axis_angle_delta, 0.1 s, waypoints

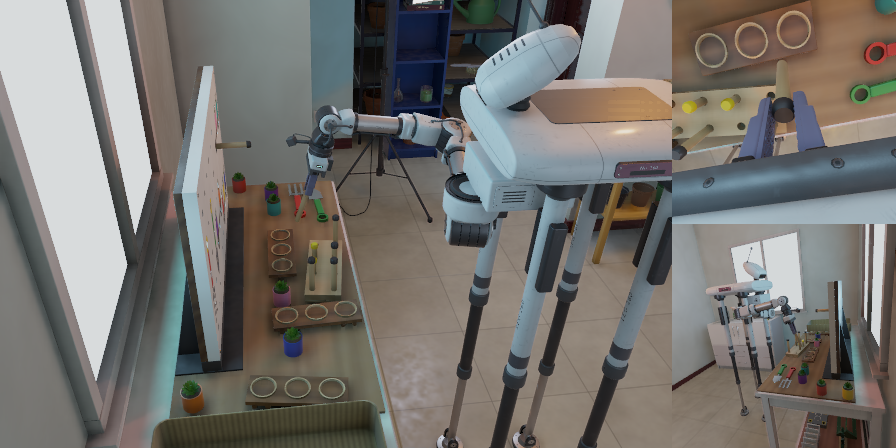R 608 -355 211, 26 0 -96, 2 -100 0, 19. Base. Camera 679 1201 1116, -8 -83 -55, -100 9 0

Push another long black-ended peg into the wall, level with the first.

position: 3.4 -7.3 6.3; rotation: 0.03 -1.00 0.01 25.2; gripper: 0.0
base: 0.0 0.0 0.0
